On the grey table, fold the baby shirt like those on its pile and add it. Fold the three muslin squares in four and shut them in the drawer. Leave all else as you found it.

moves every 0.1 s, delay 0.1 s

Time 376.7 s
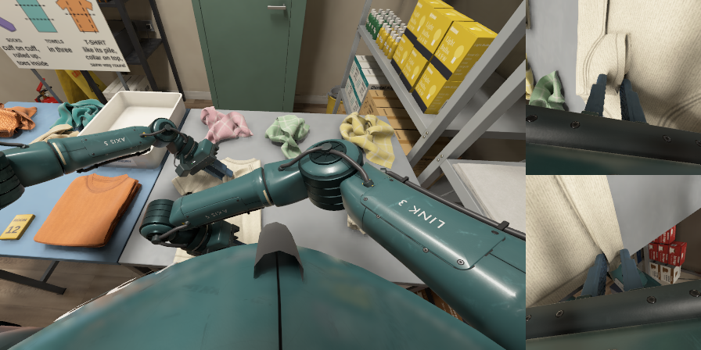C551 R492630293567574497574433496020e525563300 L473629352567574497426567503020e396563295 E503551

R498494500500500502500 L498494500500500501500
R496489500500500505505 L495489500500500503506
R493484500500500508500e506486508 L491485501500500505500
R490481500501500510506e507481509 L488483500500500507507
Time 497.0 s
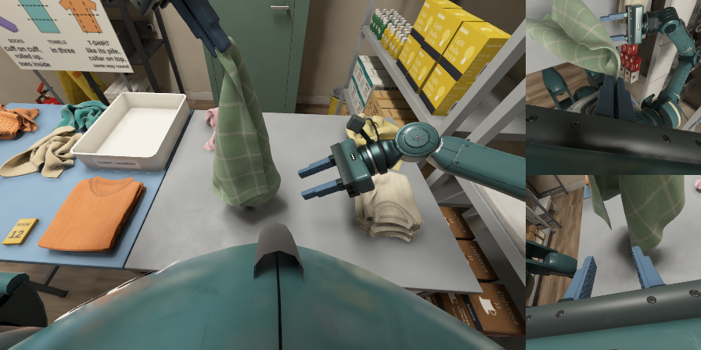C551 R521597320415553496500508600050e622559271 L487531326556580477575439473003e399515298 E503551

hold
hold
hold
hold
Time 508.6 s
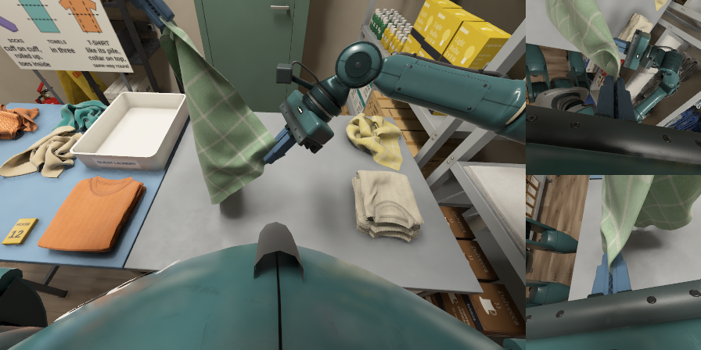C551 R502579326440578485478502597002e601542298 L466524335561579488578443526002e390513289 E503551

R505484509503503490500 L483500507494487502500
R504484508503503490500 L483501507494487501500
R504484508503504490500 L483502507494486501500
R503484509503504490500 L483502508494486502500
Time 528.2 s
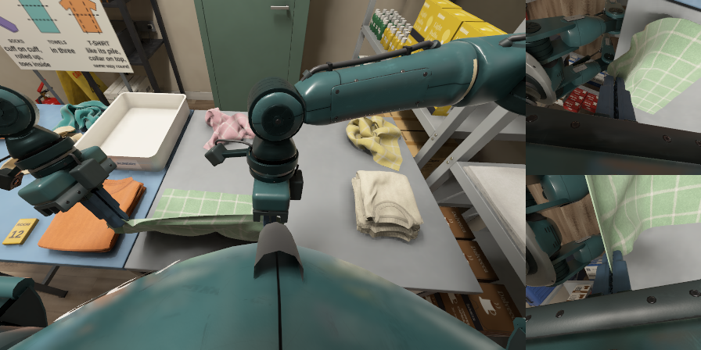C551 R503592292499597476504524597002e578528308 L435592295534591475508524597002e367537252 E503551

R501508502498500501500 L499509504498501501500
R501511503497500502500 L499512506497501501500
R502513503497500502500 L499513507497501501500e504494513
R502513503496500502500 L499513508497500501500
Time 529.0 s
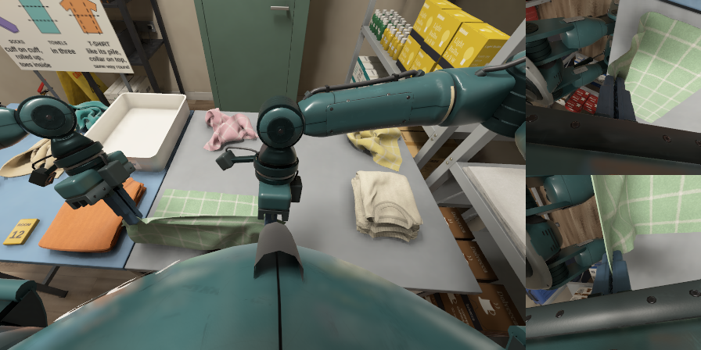C551 R503601296494594467503534594002e580537308 L436601302533588466510533594002e370535265 E503551

R503508524494501502500 L500509524494501501500
R503508525495500502500 L500509526495501501500e517495533
R503509525495500502500e496509501 L500510526495501502500
R502512524494500502500e495510501 L500512525495502502500
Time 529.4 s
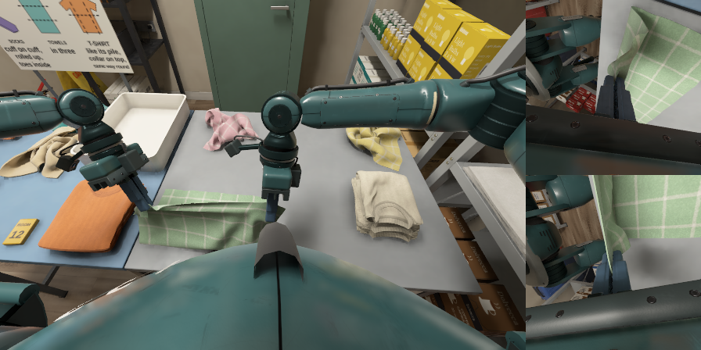C551 R504604306492591459502541591002e579541308 L437605312532585458511541591002e377533279 E503551

R503515523494501503500e495512501 L500515523494502502500
R503517523494500503500 L500517523494501502500
R503518522495500503500 L500519522495501502500
R502519520495500502500 L500520520495501502500
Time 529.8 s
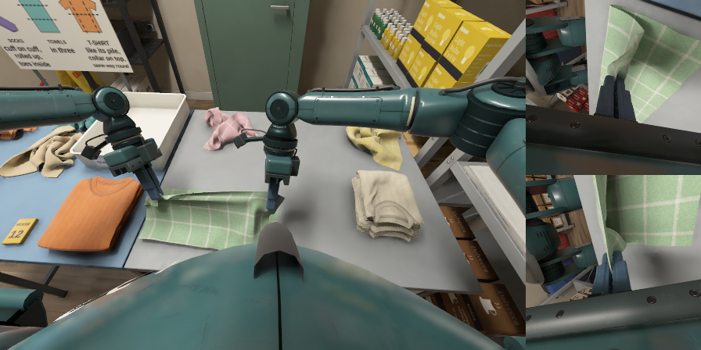C551 R505611315488586451501549587002e576547308 L438611322530581450512548587002e385536290 E503551

R503519518495500502500 L500520517495501501500
R502519515496500502500 L499519515496501501500
R502519513497501501500 L499519513497502502500
R502520512497500501500 L499519511497502502500
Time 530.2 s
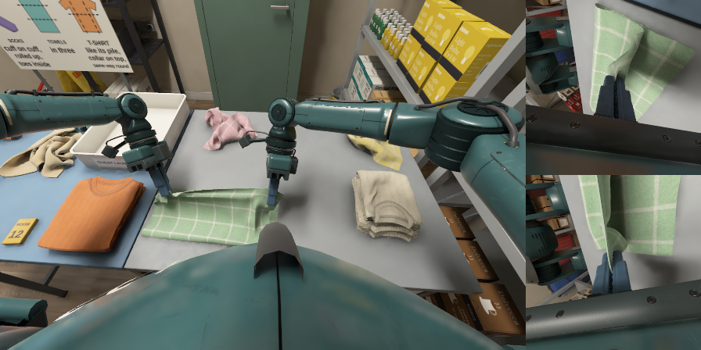C551 R505619322486583446500555584002e571554309 L438619328529578445513554583003e393542298 E503551

R502520512497500501500 L499520510497501502500e520513515
R502519510497500501500 L498519509497501502500e520512514
R502518509497500501500 L498517508497501502500
R502515507 L499514507498501501500
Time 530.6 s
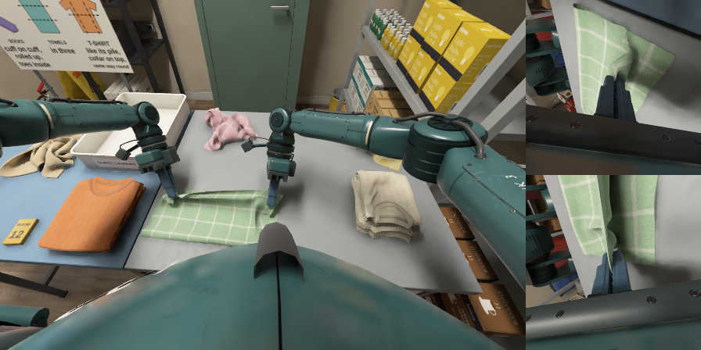C551 R505628326484580441499559581002e565559308 L438627332527576441513558580003e401547304 E503551

R502512506499500500500 L499511505498501501500
R502507504499500500500 L498507503
L498503501500500501500
hold
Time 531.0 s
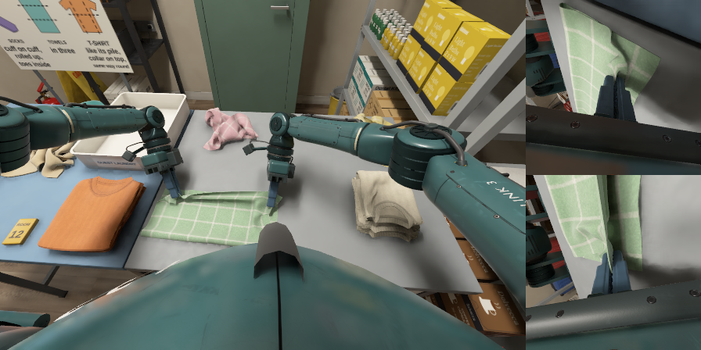C551 R506631327484579441499560580002e562562307 L439630333527575440513559579003e404550305 E503551

hold
R502493495501500499500 L498494494501500500500
R502486488502500498500 L498488487502500500500
R502481483504499497500e520482503 L497482482503499500500
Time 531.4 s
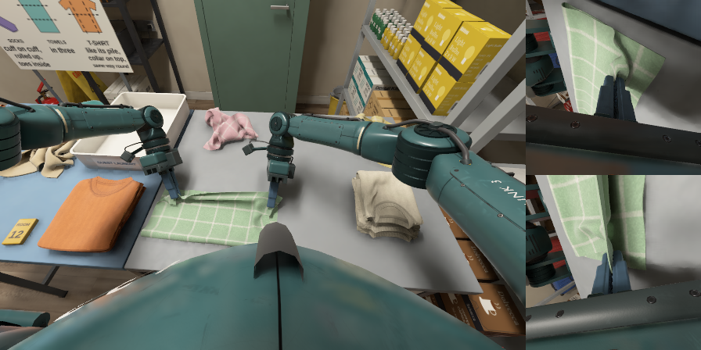C551 R506628324486580442500559581002e565560308 L439627331527576441513558581003e400547303 E503551

R502478480504499496500 L497479479503499500500
R502477478504499496500 L498478478504499499500
R502477477504499496500 L498478477504499499500e474482478
R502478477504499496500e509489501 L498478476504499499500e477483477
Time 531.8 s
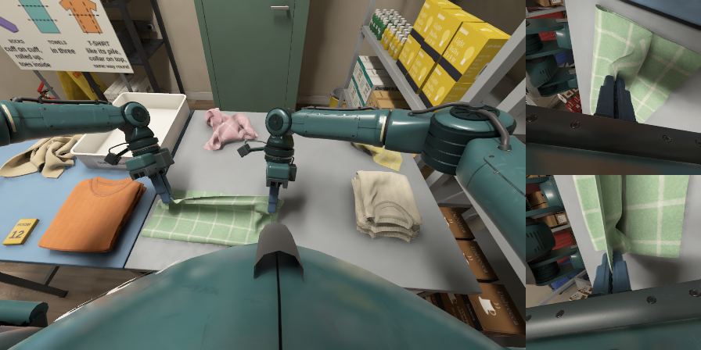C551 R506618314492585448502552585002e573552308 L438617321530579447512552585003e388540294 E503551

R501480478504499496500e511483500 L498481477504500499500
R501483478504500497500e508482501 L498484478504500500500
R502485478504500498500e511485499 L498485477504499500500
R502486477504500499500e508486499 L499486476504499500500
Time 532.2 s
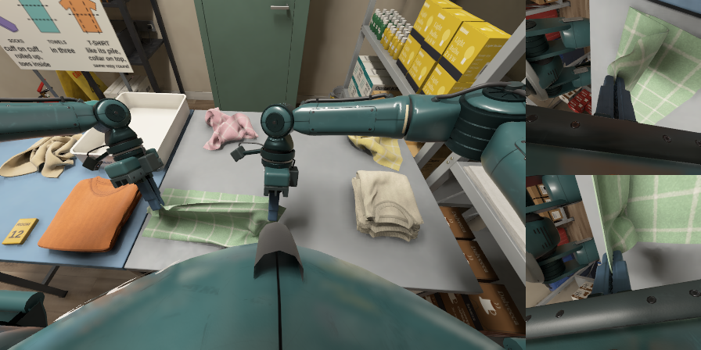C551 R506611306495588453503547588002e577545308 L438611312531582452512546588003e380535283 E503551

R501486476504500499500e506488499 L499487476504500501500
R501488477504500498500e505490499 L498488477504500501500
R501490480505500498500e503488500 L498490480504499500500
R501492485505500498500 L498493485504499500500e489499478
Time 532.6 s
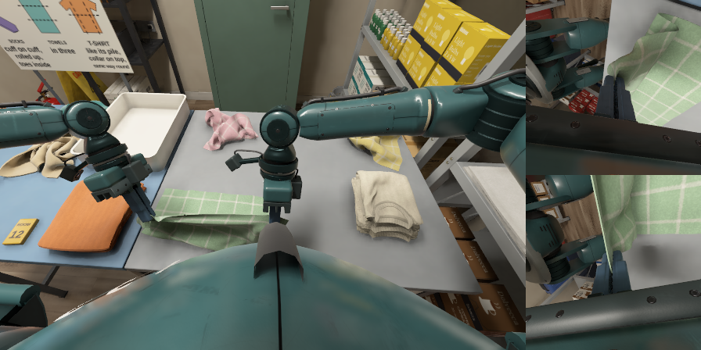C551 R506605295497592460504540592002e580539308 L438605302532585459511540591002e373534272 E503551

R501495491504500499500 L499495490504500500500
R501499498500500500500 L499499498501500501500
R502503505497500500500 L499503505497501501500
R502507512495500500500 L499507511495501501500
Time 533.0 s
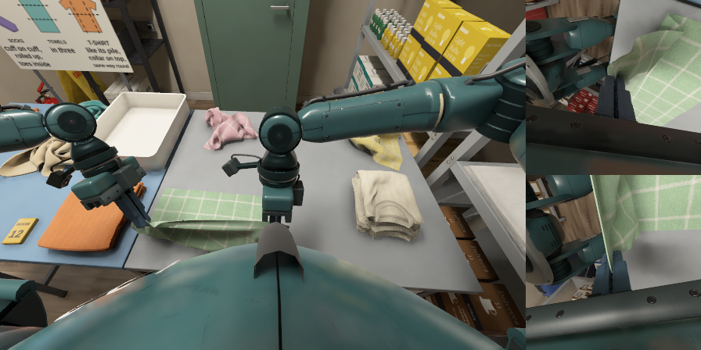C551 R506605295498591459504541591002e580539308 L438605301532585458511540591002e373534271 E503551

R502509516495499500500 L500510516495501501500
R502511518495499500500 L501512519496501501500
R502513521496500500500 L501513520496501501500
R502514521496500500500 L500514521496501501500
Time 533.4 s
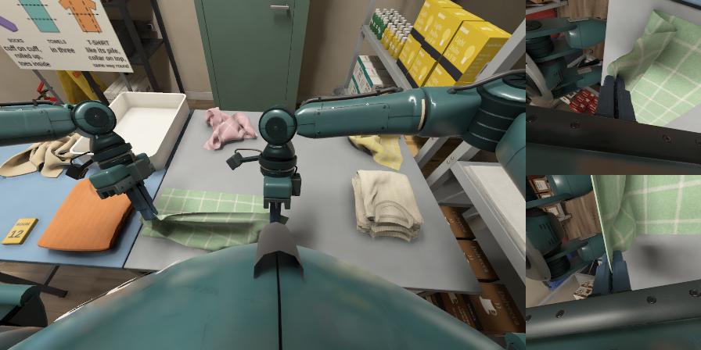C551 R506610302498588453504547588002e578543308 L439609308531582453512546588002e378534281 E503551

R502514521496500500500 L500514521496501500500
R502515520497500500500 L500514520496501500500
R502515520497500500500 L500515520496501501500e519505523
R502517521497500500500 L500517521496501501500
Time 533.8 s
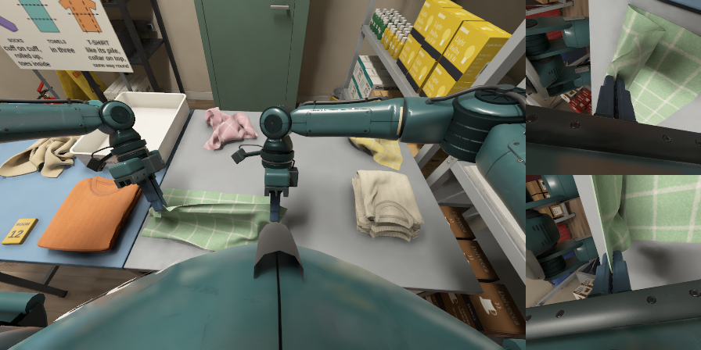C551 R507616310498585448504552585002e574549309 L439615317531579447513551585003e385537290 E503551

R502519523497500500500 L500519522497501501500
R502520523497500500500 L501520523497501501500
R502519522497500500500 L501519522497501501500
R502518521498500500500 L500518520497501500500
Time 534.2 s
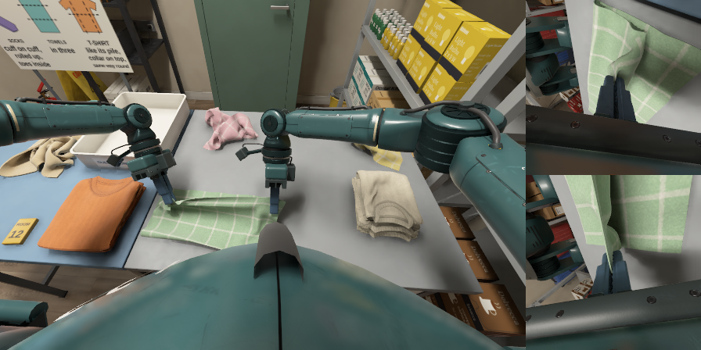C551 R507624319498583444504556583002e567555309 L440623326530577443514556582003e394543299 E503551

R501517519498500500500 L500517519497501500500
R501514516498500500500 L500514516497500501500
R501512513 L500511513498500501500
R501507508 L500506507
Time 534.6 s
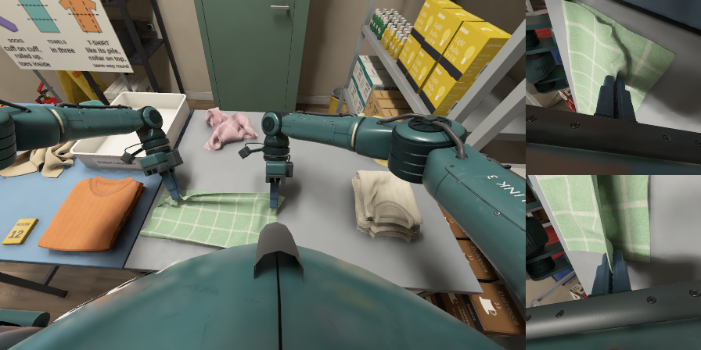C551 R508630326497581441504559581002e559559308 L440629333530574440514559579003e403550304 E503551

R501502503500500500500
L499501500
hold
R501500501500500500514 L499501500500501500515
R501500501500500500506 L499500500500501500505
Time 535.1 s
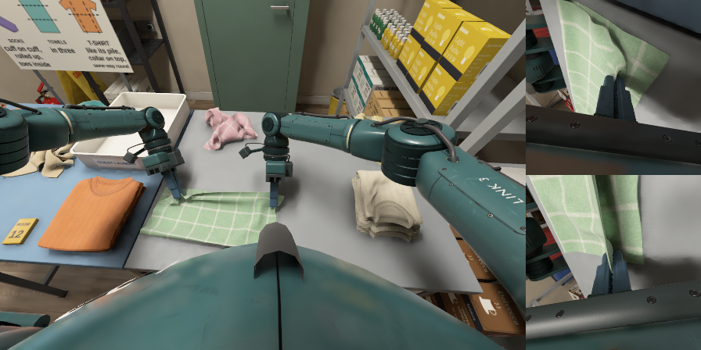C551 R508631327497581441504559581008e558560308 L440630333530574440514559580007e404551305 E503551

L500500500500500500504
L501499501
R500499500500500500505e498496502
hold
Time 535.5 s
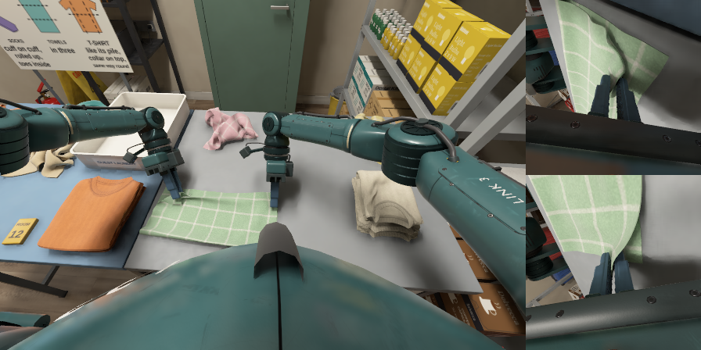C551 R508631327497581441504559581006e558559308 L440630333530574440514559580011e404551305 E503551

hold
hold
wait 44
R500500500500500500505 L500500500500500500505
hold
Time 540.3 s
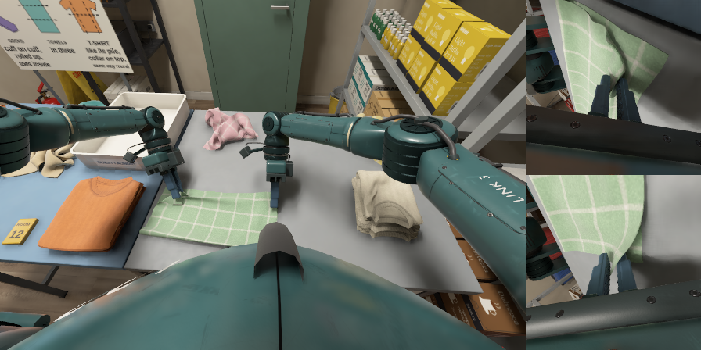C551 R508630327497581441504559581011e558559308 L440630333530574440514559580012e404551305 E503551

R500499501
R500498505501500500500 L500499504501500501500
R500497510503500501504 L500498510503500501504
R501497515506501502500 L499497516505500501500e506494504
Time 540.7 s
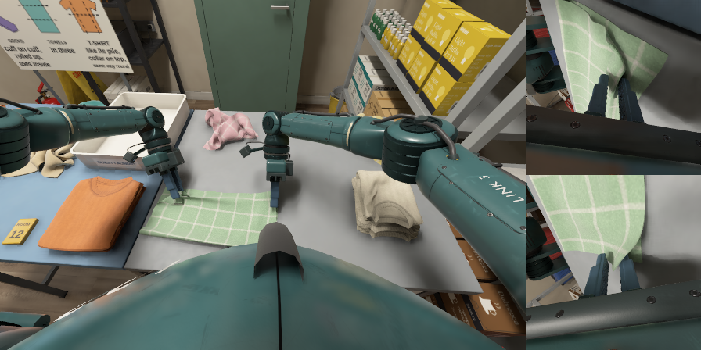C551 R508630328497582442504558581019e557558309 L440629335529575441514558580020e405550305 E503551

R501496520509501503500 L499496520507499501500
R502495521510501504500 L499494521509499502500
R503494519510501503506 L499493520510499502506
R505490515510504501500 L500491516510498503500
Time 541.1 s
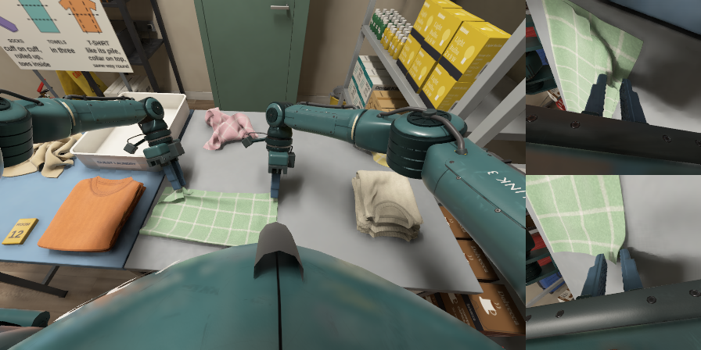C551 R509628337492589455502546589026e561555309 L440627344528583451511548587026e406547306 E503551

R507486513511506499505 L501487514511497505505
R511481511511507497500 L502483512512496507500
R514478509512508497504e526475500 L503480511512496508504e489473494
R516477508513509497500 L504478508512496507500e490472493
